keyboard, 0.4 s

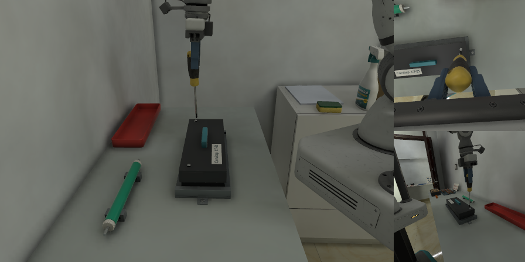R -8 173 823, -5 100 -3, 9 4 100, 33. Base. Camera 422, -1 43 90, 100 2 0

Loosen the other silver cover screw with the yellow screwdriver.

> a2 f9 x8
